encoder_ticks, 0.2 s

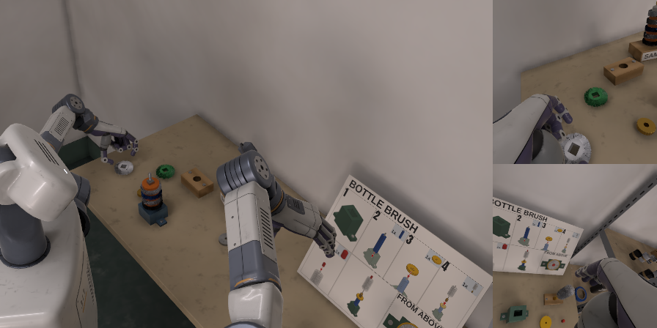R joints 111 11 -81 96 -106 97 -97, 517 59 1214, 0 0 -100, 100 0 0, 96, tips 15 -12 123, 21 106 124, 4 106 125, -13 107 122, -28 104 102. L joints -36 49 73 46 92 -79 -46, 146 774 849, 21 -38 -90, -88 -48 0, 37, tips 15 -11 113, 15 -83 114, 6 -44 74, -10 -40 66, -22 -39 59. Torso joints 725. Base. Camera 299 -742 2116, 11 75 -65, 99 -12 3
3306,2172,1122,3137,846,3148,941,96,15,-12,123,21,106,124,4,106,125,-13,107,122,-28,104,102,1639,2607,2875,2575,3093,1149,1526,37,15,-11,113,15,-83,114,6,-44,74,-10,-40,66,-22,-39,59,725,0,0,2048

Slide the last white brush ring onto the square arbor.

3306,2172,1122,3137,846,3149,941,96,15,-12,123,21,106,124,4,106,125,-13,107,122,-28,104,102,1668,2633,2867,2485,3085,1178,1489,38,15,-11,113,15,-83,114,6,-44,73,-10,-40,66,-22,-40,59,725,0,0,2048
